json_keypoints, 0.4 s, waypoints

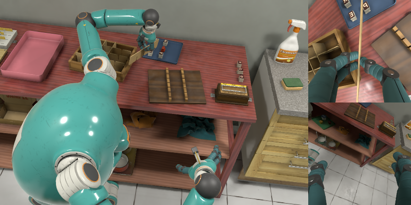R 440 -54 1027, -2 80 -60, 86 32 40, 126, tips 0 -75 146, 12 74 147, -12 74 147. L 181 609 982, -9 31 -95, 79 -56 -26, 0, tips 0 6 145, 12 -8 146, -12 -7 146. Base. Camera 282 -751 1998, -2 70 -72, 99 9 7
{"right": {"points": [442.0, -149.8, 1098.9, 376.7, -77.3, 997.9, 502.5, -30.6, 1055.7], "thumb": [0.0, -74.9, 145.6], "index": [11.5, 73.6, 146.7], "middle": [-11.5, 73.6, 146.7]}, "left": {"points": [192.0, 571.9, 1095.9, 188.6, 603.4, 979.7, 172.8, 614.6, 984.9], "thumb": [0.0, 6.4, 144.8], "index": [11.5, -7.7, 146.1], "middle": [-11.5, -7.3, 146.2]}, "base": [0.0, 0.0, 0.000]}

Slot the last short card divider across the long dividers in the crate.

{"right": {"points": [441.8, -149.6, 1099.1, 376.6, -77.1, 998.0, 502.4, -30.5, 1055.8]}, "left": {"points": [48.5, 614.4, 1083.0, 54.1, 637.3, 964.9, 33.6, 641.5, 966.6], "thumb": [0.0, -16.6, 131.8], "index": [11.5, 10.5, 136.8], "middle": [-11.5, 11.7, 136.2]}, "base": [0.2, 0.0, 0.000]}
